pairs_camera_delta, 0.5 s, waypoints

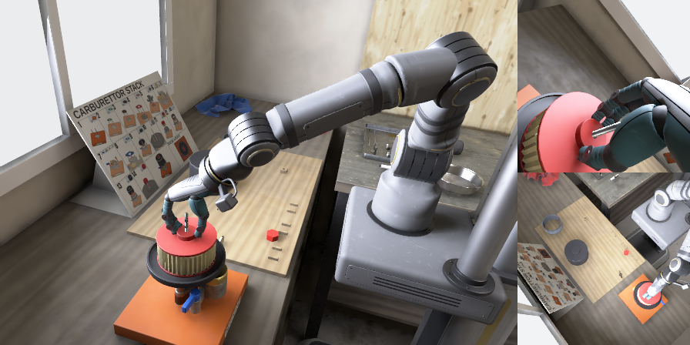R -126 97 647, -7 86 51, -95 -21 22, 27, tips 13 17 104, 20 57 105, 5 56 105. Base. Camera 1430, 9 -87 -49

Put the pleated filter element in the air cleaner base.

position x=+0 y=+0 z=+0 grip=+3 thumb thumb_x=+0 thumb_y=-2 thumb_z=+0 index index_x=+0 index_y=+2 index_z=+0 middle middle_x=+0 middle_y=+2 middle_z=+0 | base forward=+0 left=+0 turn_left=+0.0
